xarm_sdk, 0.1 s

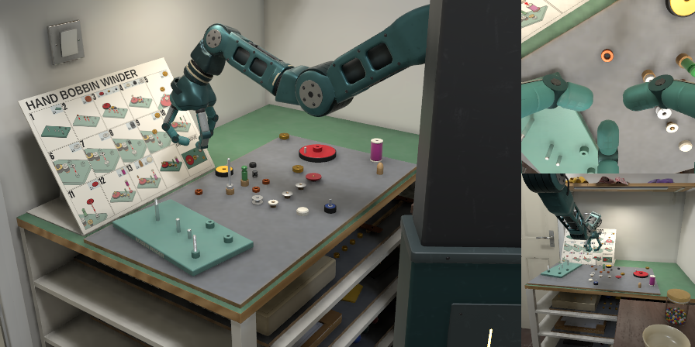R 407 497 128, 0 0 -100, -2 -100 0, 28, tips 0 -22 137, 19 11 137, -19 11 137. Base. Camera -954 266 664, 91 6 -40, 6 -100 -2
arm.set_servo_cartesian([407.3, 496.9, 127.7, 179.8, -0.1, -1.2])
arm.set_gripper_position(160)
arm.move_thumb(0.0, -22.4, 136.6)
arm.move_index(19.3, 11.2, 136.8)
arm.move_middle(-19.0, 11.0, 136.9)
base.move(0.0, 0.0, 0.0)

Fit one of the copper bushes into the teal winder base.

arm.set_servo_cartesian([407.3, 497.1, 106.5, 179.7, -0.1, -1.2])
arm.set_gripper_position(159)
arm.move_thumb(0.0, -22.2, 136.6)
arm.move_index(19.2, 11.1, 136.9)
arm.move_middle(-18.9, 10.9, 137.0)
